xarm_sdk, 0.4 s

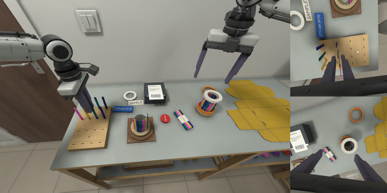R 501 -319 1047, 0 0 -100, -45 -89 0, 108. L 484 201 934, -1 0 -100, -100 2 1, 18. Base. Camera 150 -9 1321, 69 -7 -72, -11 -99 0
right.set_servo_cartesian([500.7, -319.3, 1046.8, 179.8, 0.1, -26.9])
right.set_gripper_position(714)
left.set_servo_cartesian([483.5, 201.3, 934.1, 179.7, 0.1, -91.3])
left.set_gripper_position(119)
base.move(0.0, 0.0, 0.0)

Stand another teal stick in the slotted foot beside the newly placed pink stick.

right.set_servo_cartesian([500.7, -319.5, 1047.0, 179.8, 0.1, -26.9])
left.set_servo_cartesian([483.3, 201.5, 934.2, 179.7, 0.1, -91.4])
left.set_gripper_position(0)
base.move(-0.2, 0.0, 0.0)
